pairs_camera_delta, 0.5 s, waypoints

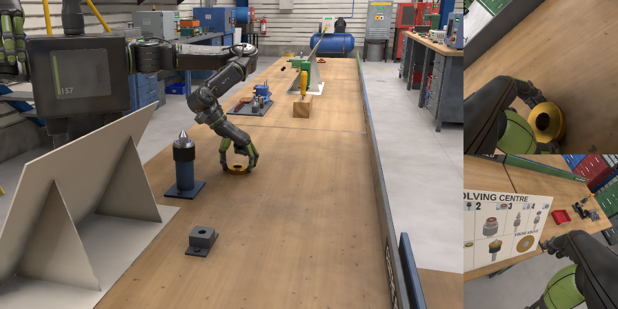R -444 -209 880, 0 94 33, 41 30 -86, 96, tips 15 -12 123, 21 106 124, 4 106 125, -13 107 122, -28 104 102. L 16 36 1256, 2 94 33, -99 -3 14, 56, tips 16 -12 124, 24 -83 125, 6 -83 125, -10 -40 62, -21 -40 56. Base. Camera 466, -1 -94 -33

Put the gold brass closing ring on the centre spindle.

R: position x=+0 y=+0 z=+0 rotation rx=+0.1 ry=+0.0 rz=+0.0 | L: position x=+0 y=-19 z=-7 rotation rx=+0.1 ry=+0.7 rz=+0.3 grip=-15 thumb thumb_x=+1 thumb_y=-26 thumb_z=-5 index index_x=-2 index_y=+14 index_z=-1 middle middle_x=+0 middle_y=+15 middle_z=-2 ring ring_x=+0 ring_y=+0 ring_z=-4 little little_x=+0 little_y=+0 little_z=-3 | base forward=+0 left=+0 turn_left=+0.0
